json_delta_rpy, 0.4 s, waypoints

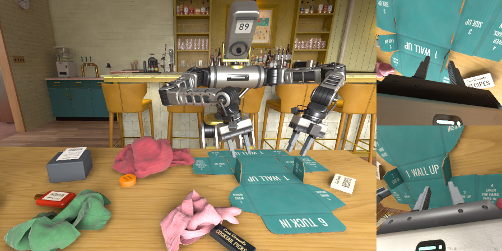R 523 -92 102, 1 29 -96, 0 -96 -29, 44. L 523 116 102, 0 -30 -96, 2 96 -30, 44. Base. Camera 1191 -316 402, -96 5 -28, 5 100 0

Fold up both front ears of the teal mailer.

{"right": {"position": {"x": -140.6, "y": -57.7, "z": -11.8}, "rotation": {"roll": -9.2, "pitch": -3.8, "yaw": 4.0}}, "left": {"position": {"x": -139.4, "y": 60.0, "z": -11.0}, "rotation": {"roll": 9.5, "pitch": -4.4, "yaw": -3.9}}}
